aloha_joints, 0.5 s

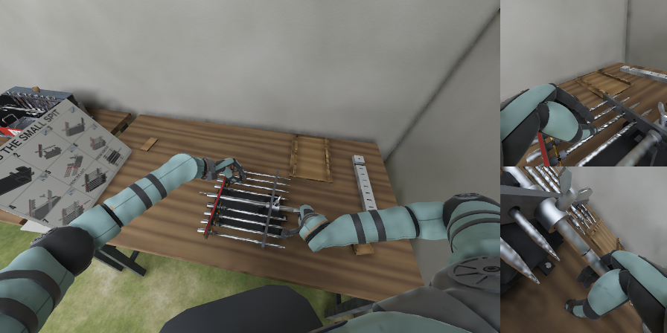R joints 30 61 -78 120 27 -95 141, 347 -277 34, 8 -4 -100, 90 -43 9, 30, tips 13 18 104, 18 60 105, 3 61 105. L joints 54 18 -57 66 99 -41 16, 496 -102 144, -32 -54 -78, -78 62 -11, 3, tips 13 -31 105, 18 -47 105, 3 -47 105. Torso joints 352. Base. Camera 88 -22 680, 64 -17 -75, -25 -97 1
[0.945, 0.314, -0.998, 1.156, 1.723, -0.724, 0.273, 0.04, 0.013, -0.031, 0.105, 0.018, -0.047, 0.105, 0.003, -0.047, 0.105, 0.520, 1.064, -1.357, 2.100, 0.473, -1.661, 2.461, 0.37, 0.013, 0.018, 0.104, 0.018, 0.060, 0.105, 0.003, 0.061, 0.105, 0.352, 0.000, 0.000, 0.000]

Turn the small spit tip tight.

[0.944, 0.318, -0.999, 1.164, 1.719, -0.722, 0.279, 0.04, 0.013, -0.031, 0.104, 0.017, -0.048, 0.105, 0.003, -0.047, 0.106, 0.514, 1.054, -1.363, 2.089, 0.459, -1.655, 2.462, 0.34, 0.013, 0.018, 0.104, 0.018, 0.056, 0.105, 0.003, 0.061, 0.105, 0.352, 0.000, 0.000, 0.000]
